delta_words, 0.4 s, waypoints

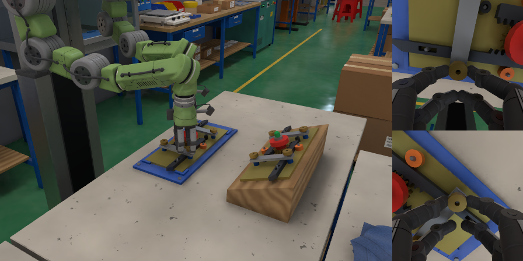R -34 541 944, 0 100 0, 21 0 -98, 19, tips 19 -18 146, 18 18 146, -18 12 144, -18 -10 145. L -40 540 1143, 0 100 0, -38 0 -92, 19, tips 18 18 147, 18 -17 146, -18 -5 142, -18 7 142. Base. Camera 598, 0 45 89, 100 0 0

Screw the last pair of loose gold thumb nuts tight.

R away 7 cw 22 close 17t500523489i500467484m500476488r500526486 L right 4 away 6 cw 22 close 16t500478490i500531485m500518491r500482491 B500500500
